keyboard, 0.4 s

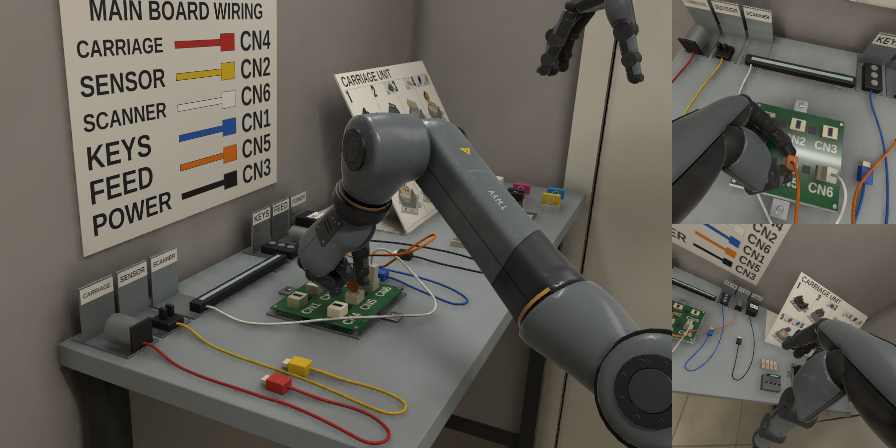R 325 69 877, 0 100 0, -65 0 76, 96, tips 17 -13 122, 29 106 124, 6 107 125, -18 107 121. L 24 331 802, 36 78 52, 89 -45 6, 0, tips 7 -32 123, 24 -53 124, 6 -45 63, -14 -43 56. Base. Camera 378, 1 31 95, 100 -3 0

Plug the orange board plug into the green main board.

L> f4 x1 thumb 0 1 1
